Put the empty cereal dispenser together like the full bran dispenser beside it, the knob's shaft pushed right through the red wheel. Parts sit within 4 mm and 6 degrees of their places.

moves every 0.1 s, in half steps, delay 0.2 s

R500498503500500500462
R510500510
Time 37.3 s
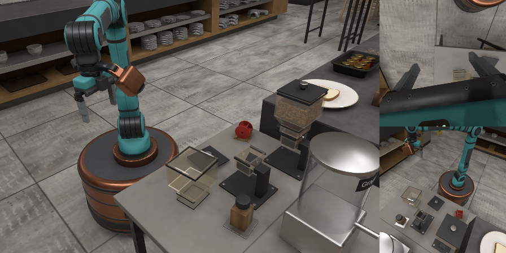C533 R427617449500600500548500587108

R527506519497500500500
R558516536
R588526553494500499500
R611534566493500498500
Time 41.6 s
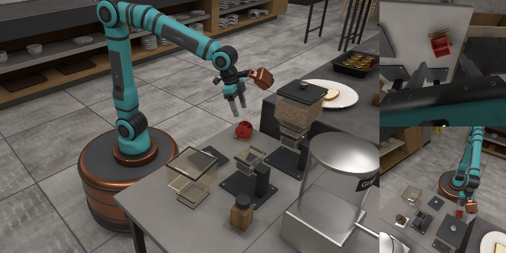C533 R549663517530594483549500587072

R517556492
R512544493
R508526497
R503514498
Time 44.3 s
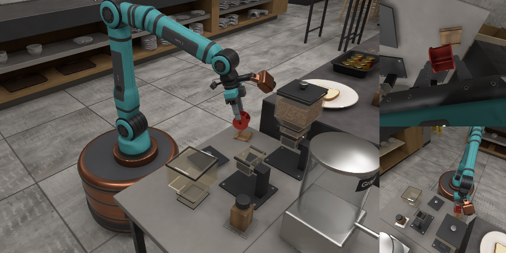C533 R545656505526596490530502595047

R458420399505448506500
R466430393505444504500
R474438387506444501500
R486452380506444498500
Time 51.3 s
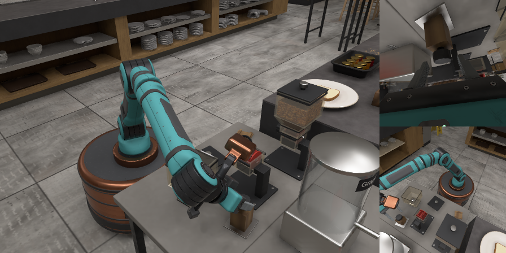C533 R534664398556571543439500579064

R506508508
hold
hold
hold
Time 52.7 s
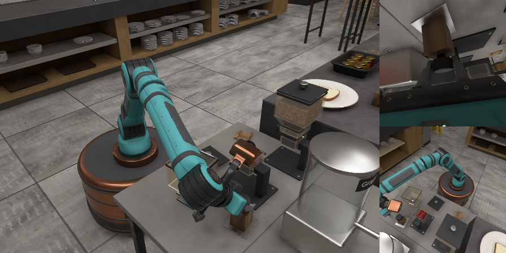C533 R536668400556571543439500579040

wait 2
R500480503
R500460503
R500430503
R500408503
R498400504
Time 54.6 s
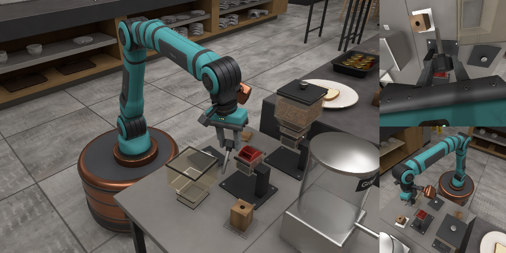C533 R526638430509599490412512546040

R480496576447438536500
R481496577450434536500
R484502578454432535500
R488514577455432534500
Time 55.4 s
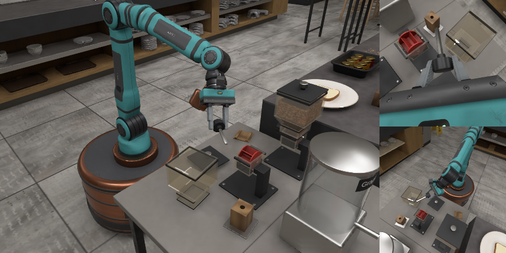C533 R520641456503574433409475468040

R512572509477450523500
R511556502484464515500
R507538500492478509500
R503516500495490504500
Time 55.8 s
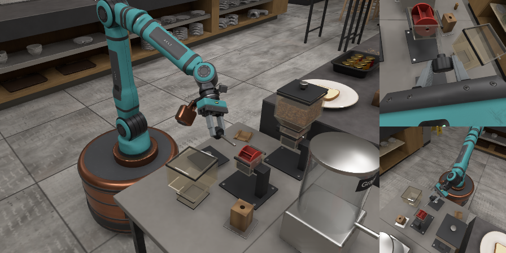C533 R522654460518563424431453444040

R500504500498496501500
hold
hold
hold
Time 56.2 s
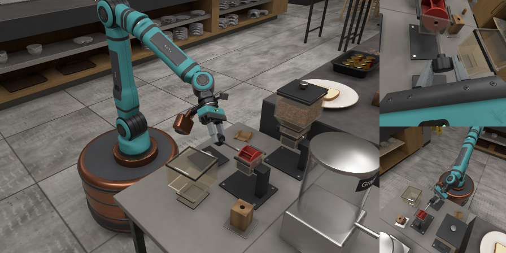C533 R523658460522561424437449441040

hold
hold
R497496500
hold
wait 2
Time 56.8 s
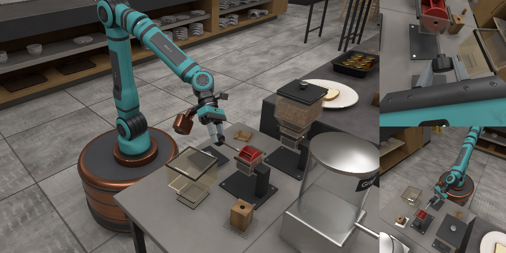C533 R522658460522561424437450441040

R503498498508500491500
R506498495518500481500
R511498492523500475500
R513498490525500473500
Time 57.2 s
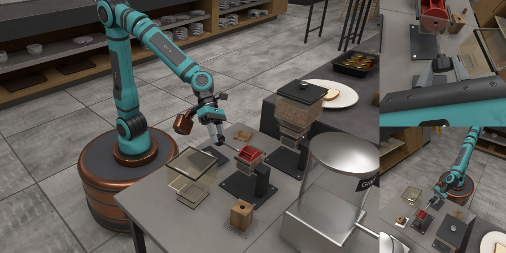C533 R523658459526564428433458438040

R516498488518500481500
R516496485512500489500
R515496486
R513498487
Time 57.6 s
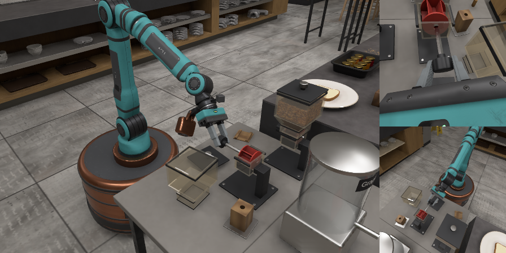C533 R526658457533568435430472435040

R513498487499500498500
R512496486
R515496483
R518496481
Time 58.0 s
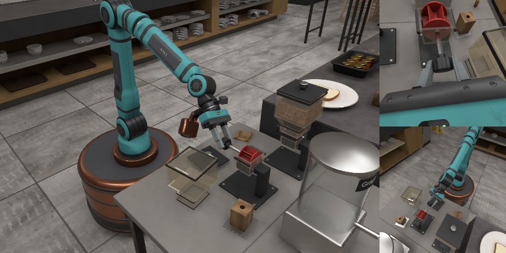C533 R529658454534568435429473434040

R525498476
R527496472
R525496473
R522496476
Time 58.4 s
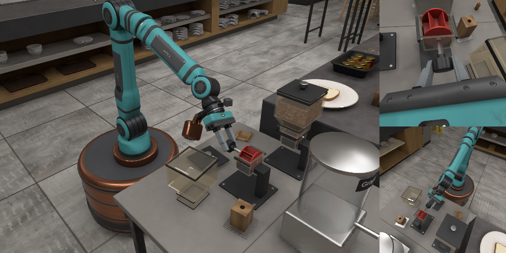C533 R533658449534568435429473434040

R517496482
R512496486
R508496491
R505496494
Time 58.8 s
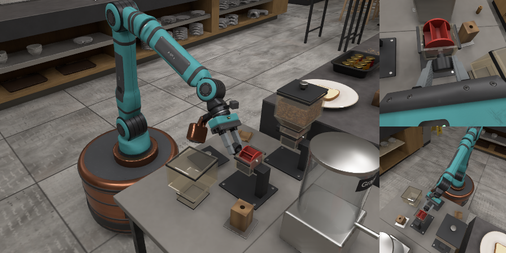C533 R537658445534568435429473434040

R502496499
hold
hold
R500496500500500500524
hold
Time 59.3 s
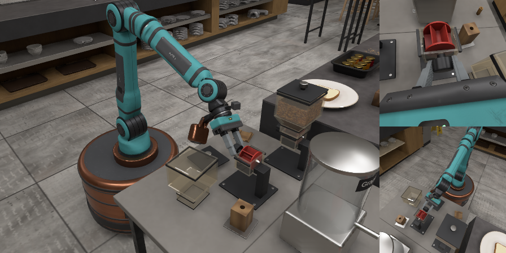C533 R537658445534568435429473434040

hold
R500498503
hold
hold
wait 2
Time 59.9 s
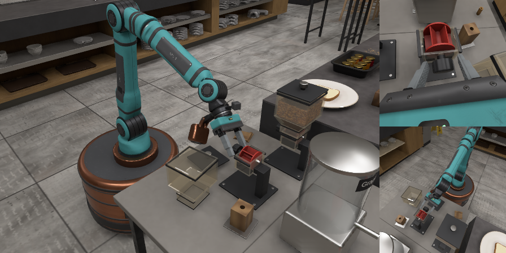C533 R537658444534568436429473434064

R498498504
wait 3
R494486512
R488472524
R479454539502502499500
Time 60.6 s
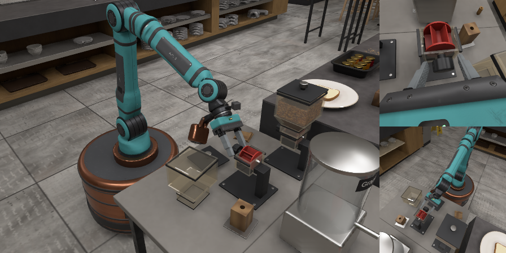C533 R537659445534569436429473434064

R471442545506508498500
R465434540515524493500
R456432528524540492500
R448444507532552489500
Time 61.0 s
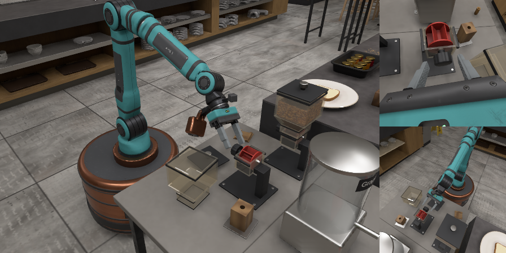C533 R533651451533570436427475436064

R436458489536558488500
R428478475540564487500
R423490471542568486500
R424498470542572486500
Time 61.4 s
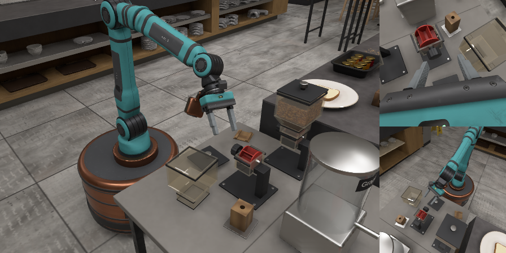C533 R523641452518580443409492460064

R423500471542572486476
R423502468543572487500
R421504469544570489500
R420504468543570490500
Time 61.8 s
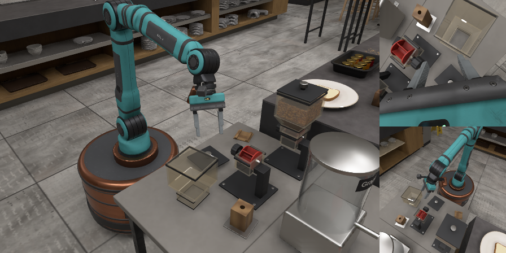C533 R509641446504592462400506504045

R420506468541566491500
R427512470535556493500
R438518475529544495500
R454520482519530498500
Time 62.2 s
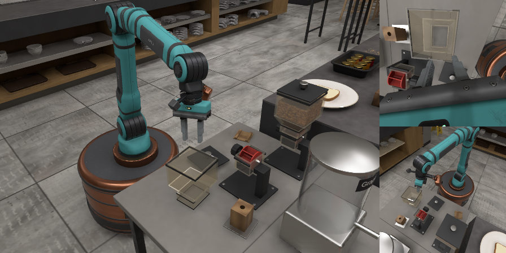C533 R495642440500599488412506547040

R469514489512518499500
R485508497
hold
hold
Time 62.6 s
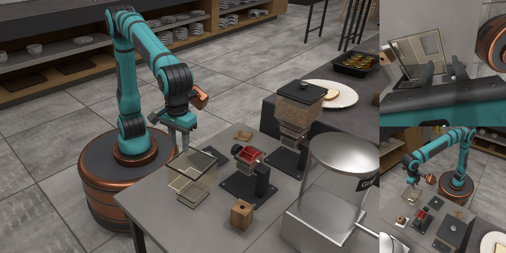C533 R487646436500600500422500563040

hold
R498510501
R498526501
R498544501
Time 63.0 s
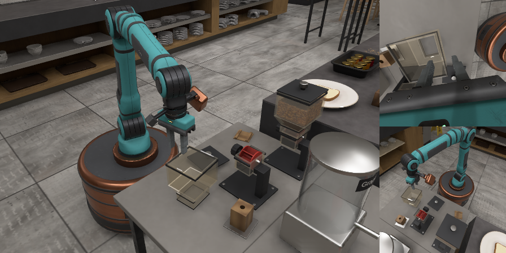C533 R487647436500600500422500563040

R498554501
R500556503
R500550503
R500536503
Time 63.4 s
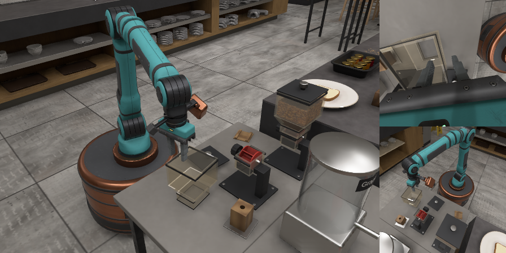C533 R487657436500600500422500563040

R500524503
R500514503
hold
R498500501
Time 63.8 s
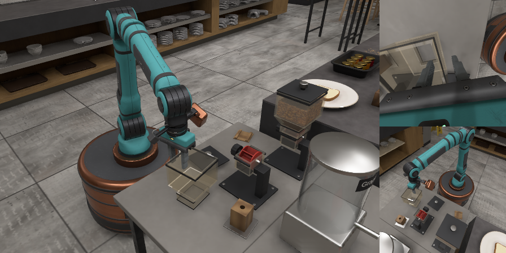C533 R487662436500600500422500563040

R498498501
R498498501500500500460
hold
hold
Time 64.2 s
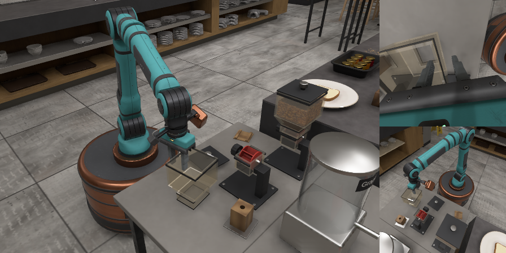C533 R487663436500600500422500563028

R500496503
hold
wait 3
R500482503
R501462504
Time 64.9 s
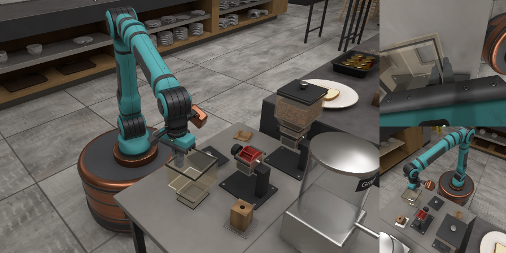C533 R487663436500600500422500563005

R508424504
R518392507499504498500
R533372510499506498500
R545370513499508498500
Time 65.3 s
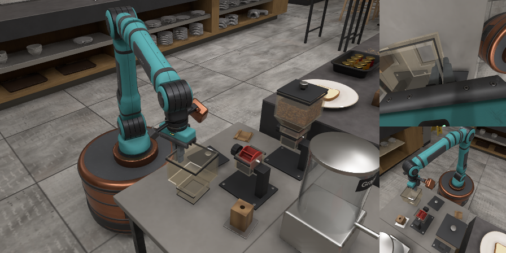C533 R488652436500600501423499563005

R559376515497508500500
R569382518497508500500
R580392519499508498500
R590402522499508498500
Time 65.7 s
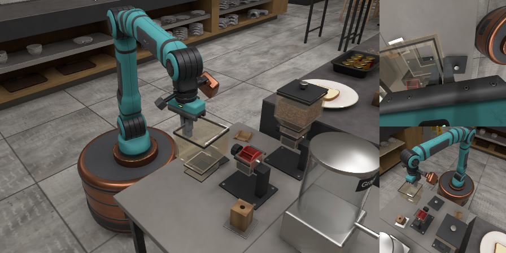C533 R500627439499600500426500568005

R602420525499508498500
R611438531499508498500
R617470531499506498500
R616498530499506498500
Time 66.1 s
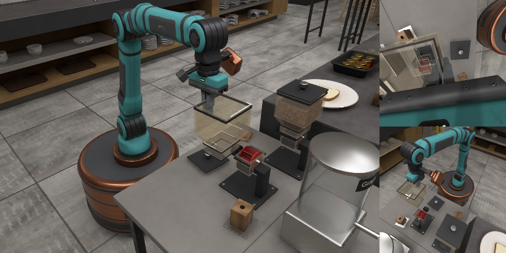C533 R519613444500600500430500571005

R591518524
R559524518
R526518511500502497500
R509510506
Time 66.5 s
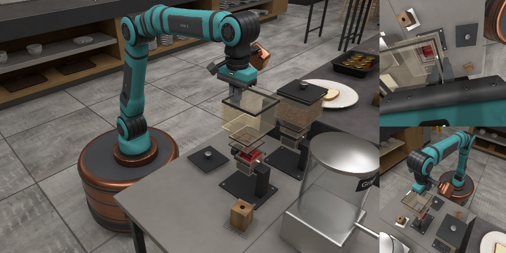C533 R534616447499600500432500573005

hold
hold
hold
R500506503496500498500
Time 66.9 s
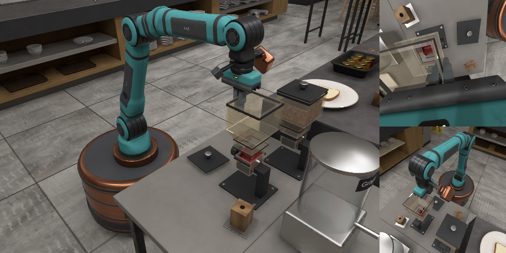C533 R535618448500600500432500574005

R500516503
R500524503
R498526501
R498524501
R500520503
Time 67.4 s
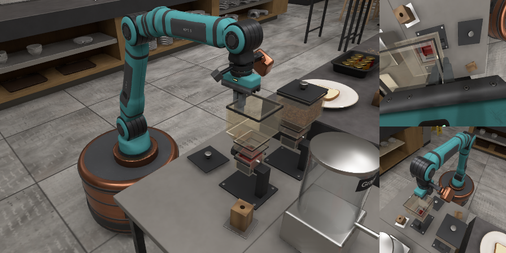C533 R535622448501600499432501574005

R500514503
R500508503
hold
R500500503
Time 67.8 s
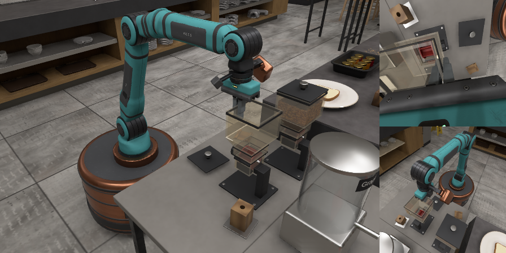C533 R535626448501600499432501573005

hold
hold
R500498503500500500529
hold
hold
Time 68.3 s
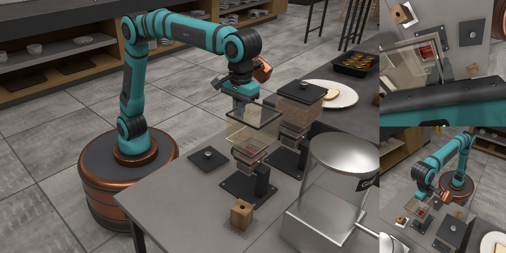C533 R535626447501600499432501574005

hold
hold
hold
hold
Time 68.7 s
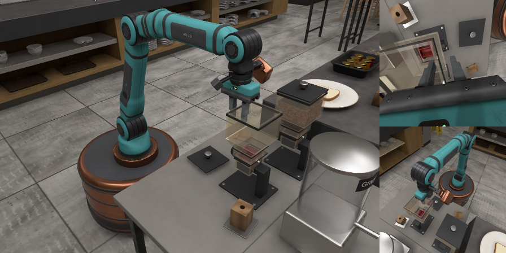C533 R535627448501600499432501574034

hold
R500480503
R498458504
R498424504
R495406506
R486412518
R472438536
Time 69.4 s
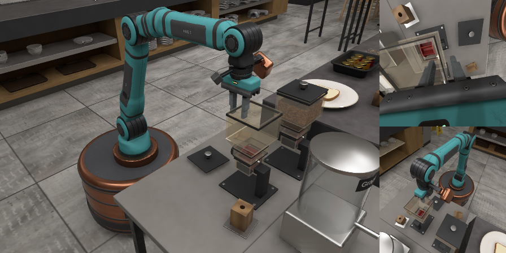C533 R535616448501600499432501573034

R454480558500502500500
R441522575500504500500
R438568577500504500500
R443600571500506500500
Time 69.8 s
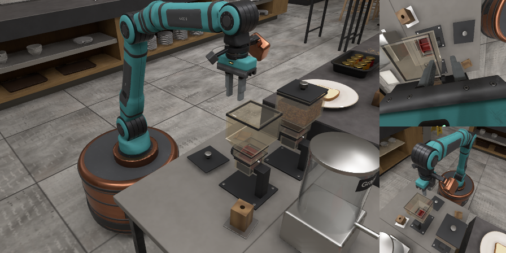C533 R528610456501600499433501574034

R452626559501506502500
R459634552501506502518
R466640544501506502500
R471640537500506500500
